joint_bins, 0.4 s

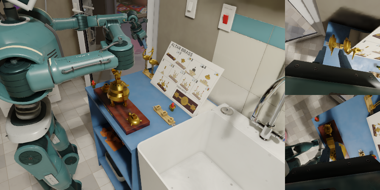R joints 92 -4 -91 84 -87 73 -6, 387 173 263, -1 29 -96, 100 6 1, 17. L joints 71 47 -63 63 -118 75 28, 638 422 217, 37 10 -92, 26 -97 0, 40. Torso joints 497. Base. Camera 216 -840 786, 26 77 -59, 95 -31 2

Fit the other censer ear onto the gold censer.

112 125 119 122 125 121 91 0 128 128 128 128 128 128 128 94 128 128 128 128
